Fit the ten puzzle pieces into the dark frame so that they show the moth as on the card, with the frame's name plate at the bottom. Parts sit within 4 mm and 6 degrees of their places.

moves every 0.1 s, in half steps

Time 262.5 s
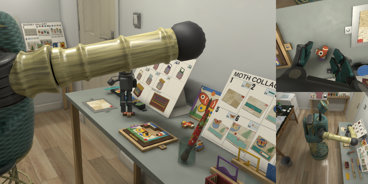C518 R488621563500600500490500599059e535527459

R498534499
R500526500
R498516499
R497510500
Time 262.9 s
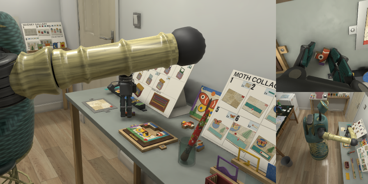C518 R488626563500600500490500600052e535531460

hold
hold
R500498500500500500481
hold
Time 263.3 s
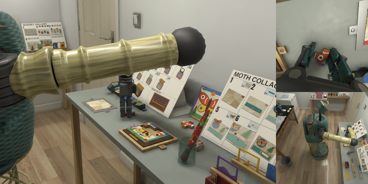C518 R488626563500600500490500600039e535531460

hold
hold
R500498500
R500490500500500500494
R500478500
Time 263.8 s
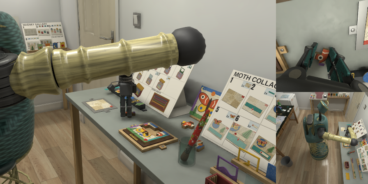C518 R488625563500600500490500600038e535530460

R500462500
R500454500
R499468502
hold
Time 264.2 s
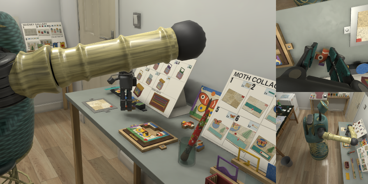C518 R488617563500600500490500600038e535526458

hold
hold
R504490491500486500500
R508482481500470500500
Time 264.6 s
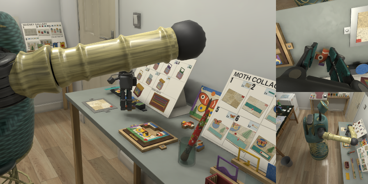C518 R488617563500600500487500599038e535526458

R518482468500456500500e508500454
R524486456500444500500e509506443
R528488447500436500500e508504434
R530490445500432500500e506504433
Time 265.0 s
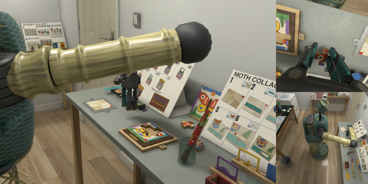C518 R493614554500600500449500586038e536526446

R531494443500428500500
R532498442500430500500
R532498442498430499500
R532498442498428499500e498508434
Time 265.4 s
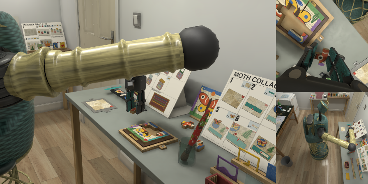C518 R500613541500600501413500549038e537527431

R531502443498430499500e499518430
R531506443499430502500e496514430
R532506442499428502500e493510431
R531508443500428500500e491510434
